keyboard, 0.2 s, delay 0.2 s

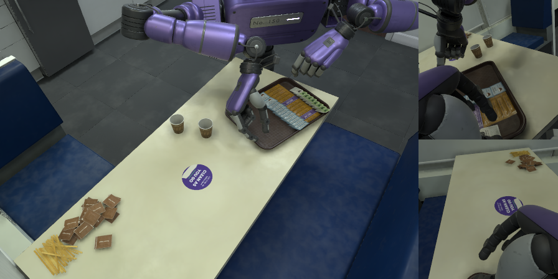R 158 989 850, 45 80 -39, -83 22 -51, 11, tips 27 54 218, 38 111 219, 10 71 112, -17 66 103, -38 66 96. L 400 985 1217, -21 96 17, 78 6 62, 11, tips 27 -52 217, 37 -109 217, 10 -71 112, -17 -65 104, -37 -66 95. Camera 1078, -4 77 64, 100 5 0

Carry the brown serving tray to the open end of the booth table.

R> a9 r19 s8 x1 L> d14 r18 s5 x1 index 0 -2 1
